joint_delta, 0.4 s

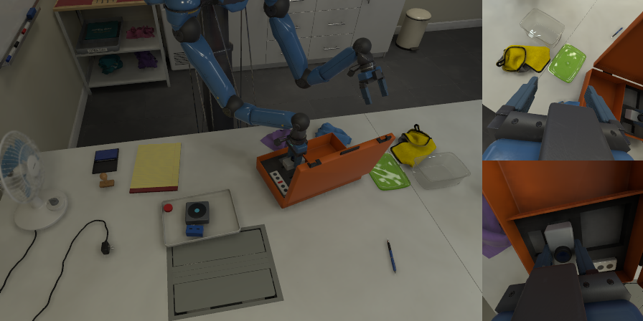R joints -28 29 77 0 -106 -55, 546 31 87, 0 0 -100, 99 -12 0, 44. L joints 30 24 119 17 -105 -16, 572 426 295, 64 4 -77, 6 -100 0, 94. Torso joints 642. Base. Camera 1293 -676 1182, -58 34 -74, 51 86 0

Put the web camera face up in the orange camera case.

R503495495500510497494 B500500500
